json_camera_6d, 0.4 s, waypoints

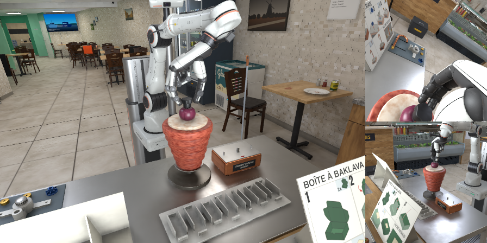R 16 -80 763, 4 92 38, -99 7 -7, 37, tips 21 36 176, 33 95 178, 8 94 178, -15 61 79, -32 60 72. Camera 571, -4 -91 -40
{"arm": {"position": [0.016, -0.080, 0.763], "rotation": [0.096, 0.380, -0.920, -0.995, 0.071, -0.074], "gripper": 0.037, "thumb": [0.021, 0.036, 0.176], "index": [0.033, 0.095, 0.178], "middle": [0.008, 0.094, 0.178], "ring": [-0.015, 0.061, 0.079], "little": [-0.032, 0.060, 0.072]}}

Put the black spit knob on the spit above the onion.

{"arm": {"position": [0.017, -0.079, 0.763], "rotation": [0.095, 0.380, -0.920, -0.995, 0.072, -0.073], "gripper": 0.051, "thumb": [0.021, 0.031, 0.176], "index": [0.033, 0.102, 0.178], "middle": [0.009, 0.104, 0.178], "ring": [-0.015, 0.059, 0.087], "little": [-0.031, 0.056, 0.079]}}
